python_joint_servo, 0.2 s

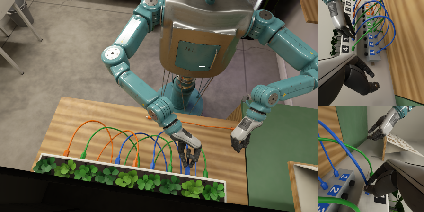R joints 93 24 -80 76 77 -32 -49, 683 -11 292, 76 9 -64, 0 99 14, 0, tips 15 38 124, 16 56 126, 7 45 62. L joints 96 49 -85 111 50 -63 10, 582 200 250, 44 37 -82, -65 76 -1, 8, tips 15 -30 124, 15 -64 126, 6 -44 74. Torso joints 305. Base. Camera 807 -122 975, -44 -3 -90, -14 99 3
right.servo_j([1.615, 0.410, -1.402, 1.330, 1.337, -0.559, -0.848])
right.gripper.move(0.000)
right.move_thumb(0.015, 0.038, 0.124)
right.move_index(0.016, 0.056, 0.126)
right.move_middle(0.007, 0.045, 0.062)
left.servo_j([1.671, 0.855, -1.492, 1.943, 0.870, -1.103, 0.166])
left.gripper.move(0.008)
left.move_thumb(0.015, -0.030, 0.124)
left.move_index(0.015, -0.064, 0.126)
left.move_middle(0.006, -0.044, 0.074)
torso.move(0.305)
base.move(0.000, 0.000, 0.000)

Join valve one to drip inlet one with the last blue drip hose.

right.servo_j([1.611, 0.399, -1.396, 1.293, 1.364, -0.551, -0.892])
right.move_thumb(0.017, 0.056, 0.117)
right.move_index(0.019, 0.038, 0.119)
right.move_middle(0.007, 0.046, 0.062)
left.servo_j([1.670, 0.852, -1.492, 1.936, 0.871, -1.100, 0.163])
left.move_thumb(0.015, -0.031, 0.124)
